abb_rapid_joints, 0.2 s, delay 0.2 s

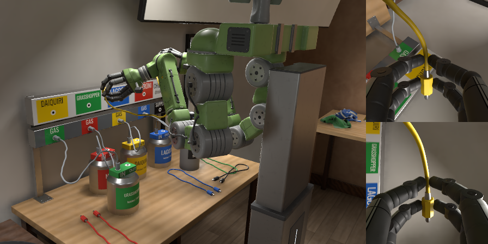R joints 9 -10 43 124 71 -78 1, 528 -97 606, 81 56 14, -15 -4 99, 2, tips 18 -8 148, 18 10 148, -18 15 146, -18 -13 146. L joints -29 -11 77 75 75 127 17, 552 184 492, 63 63 -46, 1 58 81, 3, tips 18 8 147, 18 -11 148, -18 -14 146, -18 14 146. Torso joints 787. Base. Camera -452 1034 767, 57 -77 -28, -80 -60 4
T_ROB_R: MoveAbsJ [9.4,-10.2,43.2,123.6,71.2,-77.6,1.0], vmax, fine, tool0;
T_ROB_R: g_MoveTo 2.4;
T_ROB_R: Set_thumb [18.3,-8.0,147.5];
T_ROB_R: Set_index [18.4,10.4,147.8];
T_ROB_R: Set_middle [-18.4,14.6,146.1];
T_ROB_R: Set_ring [-18.4,-13.2,145.9];
T_ROB_L: MoveAbsJ [-28.6,-11.2,77.5,74.8,74.7,126.7,17.3], vmax, fine, tool0;
T_ROB_L: g_MoveTo 2.6;
T_ROB_L: Set_thumb [18.5,7.7,147.4];
T_ROB_L: Set_index [18.4,-10.9,147.8];
T_ROB_L: Set_middle [-18.4,-13.8,146.2];
T_ROB_L: Set_ring [-18.4,13.9,146.2];
Set_torso [786.9];
Set_base [0.0,0.0,0.0];

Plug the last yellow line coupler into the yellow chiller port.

T_ROB_R: MoveAbsJ [9.4,-10.1,43.2,123.5,71.1,-77.5,1.0], vmax, fine, tool0;
T_ROB_R: g_MoveTo 0.0;
T_ROB_R: Set_thumb [18.3,11.5,137.4];
T_ROB_R: Set_index [18.4,-16.7,133.3];
T_ROB_R: Set_middle [-18.4,-8.5,135.4];
T_ROB_R: Set_ring [-18.4,8.9,135.3];
T_ROB_L: MoveAbsJ [-28.5,-11.2,77.4,74.8,74.8,126.6,17.3], vmax, fine, tool0;
T_ROB_L: g_MoveTo 0.0;
T_ROB_L: Set_thumb [18.4,-11.5,137.7];
T_ROB_L: Set_index [18.4,16.4,133.7];
T_ROB_L: Set_middle [-18.4,9.6,135.3];
T_ROB_L: Set_ring [-18.4,-9.1,135.4];
Set_base [6.4,6.2,0.0];
